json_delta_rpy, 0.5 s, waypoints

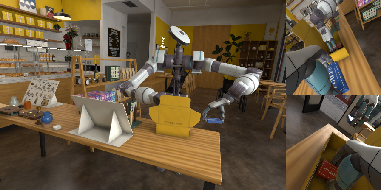R 651 27 28, 1 0 -100, 10 100 1, 51, tips 21 20 153, 30 91 155, 6 92 154. L 659 296 135, 0 -1 -100, -12 99 -1, 95, tips 22 2 154, 30 -113 155, 6 -114 154. Base. Camera 1881 58 530, -95 -22 -21, -23 97 4

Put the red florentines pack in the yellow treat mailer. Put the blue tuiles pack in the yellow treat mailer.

{"right": {"position": {"x": -0.1, "y": -0.3, "z": 0.2}, "rotation": {"roll": -0.1, "pitch": 0.1, "yaw": 0.0}, "grip": 0.49, "thumb": {"thumb_x": -0.1, "thumb_y": -4.3, "thumb_z": -0.7}, "index": {"index_x": 0.0, "index_y": 4.4, "index_z": -0.1}, "middle": {"middle_x": 0.0, "middle_y": 4.2, "middle_z": 0.0}}, "left": {"position": {"x": 0.1, "y": 0.0, "z": 0.2}, "rotation": {"roll": 0.0, "pitch": 0.0, "yaw": 0.4}, "grip": 0.67, "thumb": {"thumb_x": -0.4, "thumb_y": -8.1, "thumb_z": 1.2}, "index": {"index_x": -0.2, "index_y": 6.0, "index_z": 0.9}, "middle": {"middle_x": 0.0, "middle_y": 2.9, "middle_z": -0.1}}, "base": {"forward": 0.1, "left": 0.0, "turn_left": 0.0}}
